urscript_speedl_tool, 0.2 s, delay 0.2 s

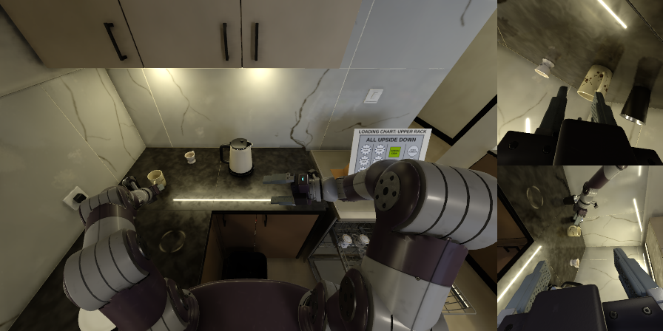R 75 439 346, -92 33 23, -32 -94 7, 93. L -471 676 543, -10 62 78, -89 30 -35, 37. Base. Head 0 43. Camera 1665, 0 68 73, 100 0 0

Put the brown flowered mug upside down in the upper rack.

speedl(in_tool([0.000, 0.000, 0.000, 0.00, 0.00, 0.00]), a=5) # right
rq_move(2) # right
speedl(in_tool([-0.005, 0.043, 0.183, -0.15, -0.06, 0.24]), a=5) # left
rq_move(155) # left
set_base([0.000, 0.000, 0.00])
set_head([0.00, 0.00])
